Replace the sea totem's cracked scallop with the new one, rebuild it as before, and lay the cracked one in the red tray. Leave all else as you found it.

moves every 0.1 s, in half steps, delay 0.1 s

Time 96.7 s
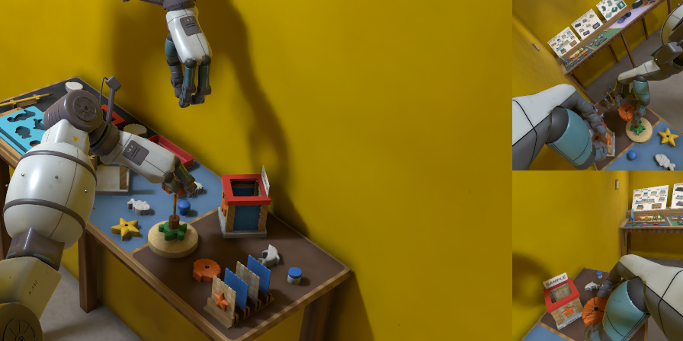C535 R483750590537579550581500441034t521520653i521594655m509555579e424748472 L485722622500600500442500581011t522460653i534428655m509429654e369644679

R462480583490486503500e511486573
R456496599488482504500e506484582
R455498604488480504500e504482586
R452498603489480505500e499478586
R452498603489480505500e503472584
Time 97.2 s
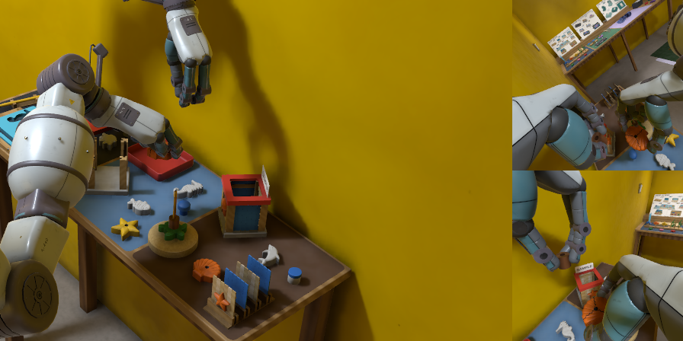C535 R473746613527584546588497453034t521520653i521594655m509555578e427744491 L485722623500600500442500581011t522460653i534428655m509429654e369644679

R455496604488480504500e530450581
R455500604488480504500e557428576 Lt500491498m500503499
R465512603489478505500e569414573
R479526603488476506500e564406573
R499548595486476507500e559404566
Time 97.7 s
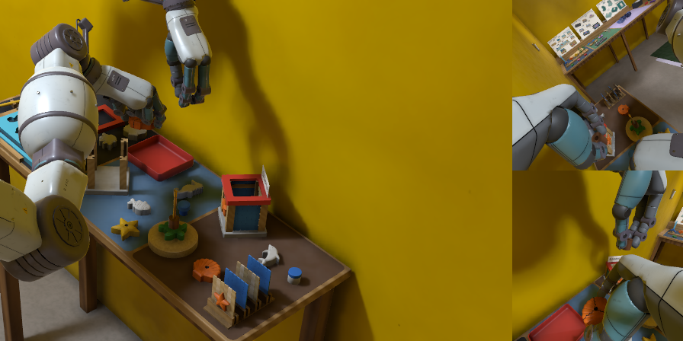C535 R461748640516590541595496470034t521520653i521594655m509555578e436729513 L485722622500600500442500581011t522460653i534428654m509429654e369644679

R520566582486476507500e553408556
R537578564488476508500e545414544
R547580552490478507500e533424542
R549568538492484506500e513448534
R533556526494488505500e495480525
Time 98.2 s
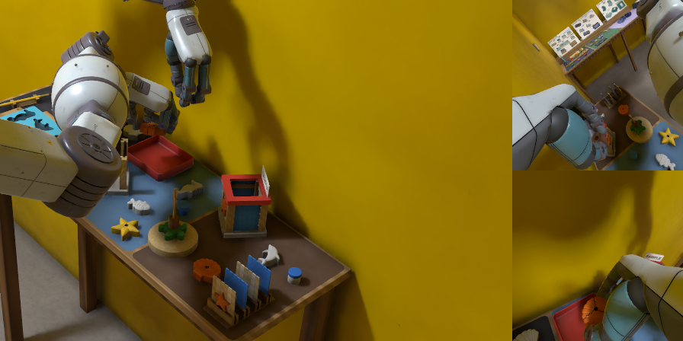C535 R468766658505595531599498490034t521520653i522594655m509555578e447706528 L485722623500600500442500581011t522460653i534428654m509429654e369644679

R519534515497492504500
R508512507
hold
R501502497
hold
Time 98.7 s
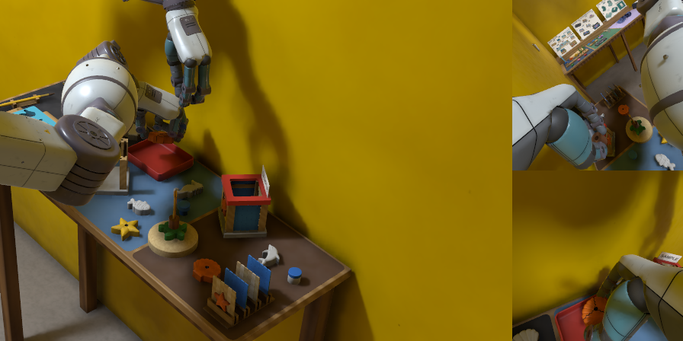C535 R471772661501596529600500494034t521520653i521594655m509555578e446704532 L485722622500600500442500581011t522460653i534428654m509429654e369644679

hold
R494516505506500499500
R489530510508500498500
R489548510508500498500
R495550507
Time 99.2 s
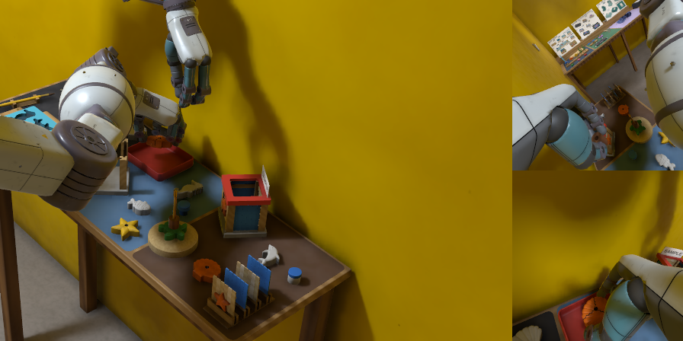C535 R470776662502594533600500494034t521520653i521594655m509555578e445706532 L485722622500600500442500581011t522460653i534428654m509429654e369644679

R498550501e484514504
R500536500
R503516501
hold
hold
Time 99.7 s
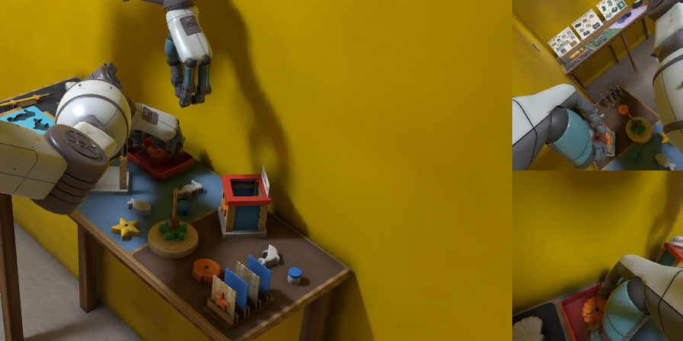C535 R470785663502594534600500494034t521520653i522594655m509555578e441709533 L485722622500600500442500581011t522460653i534428654m509429654e369644679

hold
Rt501509499i501492499
Rt500503500i500497500
Rt500499500i500501500
hold
